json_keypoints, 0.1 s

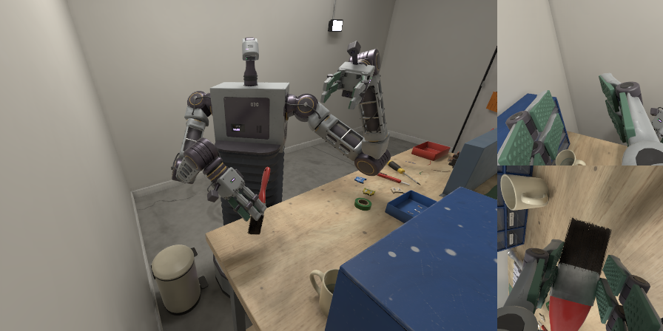R 563 137 151, 4 66 -75, -47 -65 -59, 50. L 496 344 489, 92 -34 -20, -32 -94 14, 56. Camera 1085 275 591, -85 -24 -46, -25 97 -3
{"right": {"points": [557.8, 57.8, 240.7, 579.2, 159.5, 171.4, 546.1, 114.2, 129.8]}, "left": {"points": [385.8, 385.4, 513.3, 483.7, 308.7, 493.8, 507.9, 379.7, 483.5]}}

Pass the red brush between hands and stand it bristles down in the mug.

{"right": {"points": [566.5, 44.5, 245.1, 590.2, 141.8, 173.0, 555.2, 109.8, 141.0]}, "left": {"points": [396.5, 345.2, 504.2, 491.9, 269.6, 472.3, 514.1, 340.9, 459.7]}}
